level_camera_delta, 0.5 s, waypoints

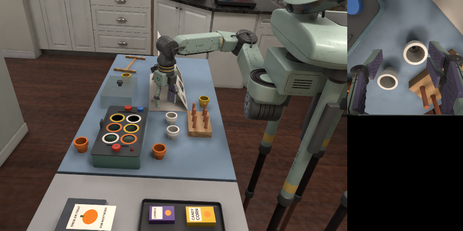R -7 595 1000, -1 100 0, 72 0 69, 68. Base. Camera 710, 3 55 83, 100 -5 0

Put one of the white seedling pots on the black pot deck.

R530505500499478499500 B500500500
